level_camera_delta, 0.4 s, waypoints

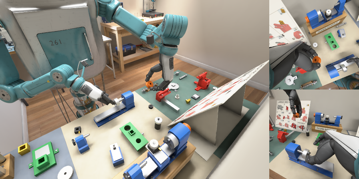R -129 392 447, 51 77 39, 60 0 -80, 37, tips 15 11 124, 15 82 125, 6 44 74. L 57 300 435, -59 76 28, -55 -63 55, 24, tips 15 -29 124, 24 -68 126, 6 -68 125. Base. Camera 503, -2 61 80, 100 3 0

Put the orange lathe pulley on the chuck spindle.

R500500500500500500501t500500500i500500500m500500500 L503500505518474518485t501484495i499509498m500507497
